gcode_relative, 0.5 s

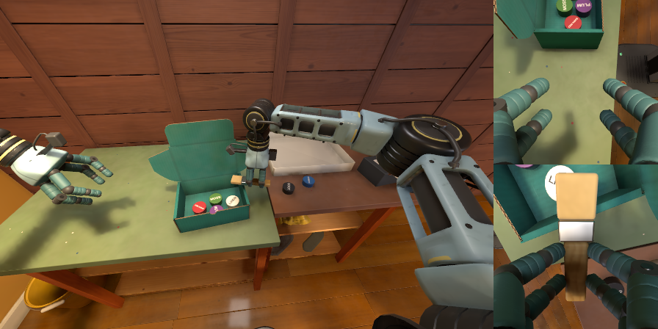R 499 -133 123, -1 0 -100, 93 -36 0, 19, tips 19 -17 131, 19 18 131, -19 17 131, -19 -18 131. L 499 291 197, 0 -58 -82, -100 0 0, 51, tips 19 34 131, 19 -34 131, -19 -34 131, -19 34 131. Base. Head -13 40. Camera 137 -18 510, 74 -17 -65, -22 -97 0

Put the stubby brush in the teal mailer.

T1 G91 G1 X9.0 Y98.1 Z-3.5 A0.0 B0.0 C16.5 S3.7
T2 G91 G1 X0.0 Y0.7 Z-0.2 A0.0 B0.0 C0.0 S51.6
